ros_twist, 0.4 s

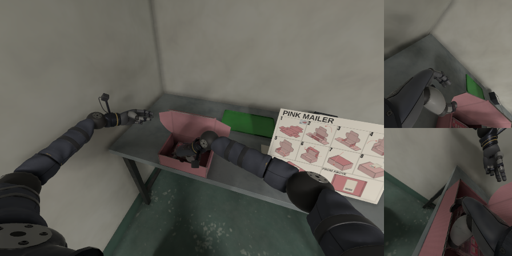R 519 186 17, 5 1 -100, 7 100 1, 78, tips 14 -1 124, 24 92 125, 6 92 125, -10 41 65, -21 40 59. L 626 403 169, 29 -93 -21, -89 -35 29, 45, tips 16 -19 124, 24 -79 125, 6 -79 125, -10 -40 64, -22 -39 58. Base. Head 17 41. Camera 129 25 600, 72 23 -65, 30 -95 0

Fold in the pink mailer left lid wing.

right_twist: {linear: {x: 0.000, y: 0.000, z: 0.000}, angular: {x: 0.00, y: 0.00, z: 0.00}}
right_gripper: {position: 0.075}
right_thumb: {thumb_x: 0.000, thumb_y: 0.000, thumb_z: 0.000}
right_index: {index_x: 0.000, index_y: 0.000, index_z: 0.000}
right_middle: {middle_x: 0.000, middle_y: 0.000, middle_z: 0.000}
right_ring: {ring_x: 0.000, ring_y: 0.000, ring_z: 0.000}
right_little: {little_x: 0.000, little_y: 0.000, little_z: 0.000}
left_twist: {linear: {x: 0.137, y: -0.016, z: -0.013}, angular: {x: 0.27, y: -0.48, z: -0.22}}
left_gripper: {position: 0.048}
left_thumb: {thumb_x: 0.001, thumb_y: -0.010, thumb_z: -0.001}
left_index: {index_x: 0.000, index_y: 0.008, index_z: 0.000}
left_middle: {middle_x: -0.001, middle_y: 0.008, middle_z: 0.001}
left_ring: {ring_x: 0.000, ring_y: 0.000, ring_z: -0.001}
left_little: {little_x: -0.003, little_y: 0.000, little_z: 0.000}
cmd_vel: {linear: {x: 0.000, y: 0.000}, angular: {z: 0.000}}
head: {pan: 0.00, tilt: 0.00}
